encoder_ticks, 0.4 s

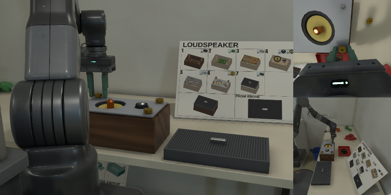R joints -26 36 88 0 56 -159, 522 155 123, 0 0 -100, -9 100 0, 34. Torso joints 411. Base. Camera -392 -328 381, 91 32 -26, 32 -95 -1
1749,2456,3049,2048,2688,240,34,411,0,0,2048

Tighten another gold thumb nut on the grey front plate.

1750,2455,3052,2049,2682,170,0,411,0,0,2048
